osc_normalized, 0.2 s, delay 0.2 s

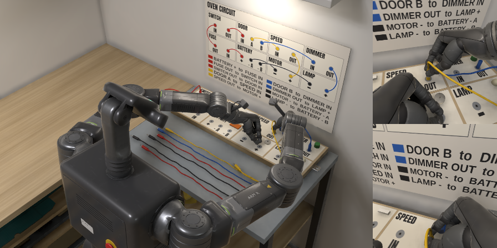R 738 -25 59, 1 58 -82, 100 0 1, 0, tips 17 37 125, 17 55 126, 7 44 66, -10 41 59, -21 40 54. L 644 -12 50, -9 -59 -80, -99 0 11, 0, tips 13 -36 124, 19 -47 124, 7 -44 68, -10 -41 60, -22 -40 55. Base. Camera -402 -664 1186, 54 53 -65, 67 -74 -5

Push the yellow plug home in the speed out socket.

[0.006, 0.000, 0.034, 0.000, 0.000, 0.000, 0.91, -0.001, -0.027, 0.005, -0.003, 0.031, 0.004, 0.000, 0.000, 0.020, 0.000, -0.003, 0.006, 0.005, -0.013, 0.012, -0.042, 0.000, 0.077, 0.048, -0.004, -0.006, 0.81, 0.000, 0.016, 0.000, -0.009, -0.036, 0.001, 0.000, -0.002, 0.009, 0.000, 0.005, 0.015, 0.000, 0.000, 0.000, 0.000, 0.000, 0.000]
